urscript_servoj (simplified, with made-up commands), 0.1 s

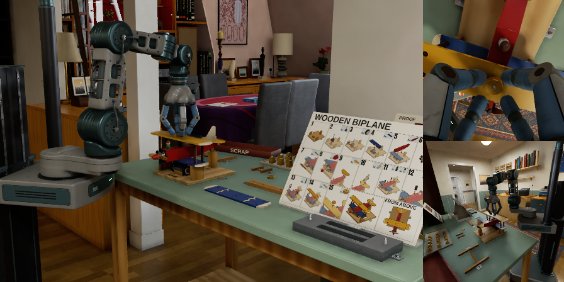R joints 14 -76 2 106 0 72 125, 374 252 171, 0 0 -100, 46 -89 0, 34, tips 0 -26 158, 27 0 158, 0 26 157, -26 0 157. Torso joints 555. Base. Camera 850 -1364 470, -21 96 -20, 98 22 0
servoj([0.2469, -1.3309, 0.0407, 1.8439, -0.0074, 1.2582, 2.1865])
rq_move(202)
set_thumb([0.000, -0.026, 0.158])
set_index([0.027, 0.000, 0.158])
set_middle([0.000, 0.026, 0.157])
set_ring([-0.026, 0.000, 0.157])
set_torso([0.555])
set_base([0.000, 0.000, 0.0000])

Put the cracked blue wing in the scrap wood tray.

servoj([0.2364, -1.3099, 0.0220, 1.7993, -0.0092, 1.3208, 2.1778])
rq_move(201)
set_thumb([0.000, -0.026, 0.157])
set_middle([0.000, 0.027, 0.157])
set_base([0.000, 0.000, 0.0002])
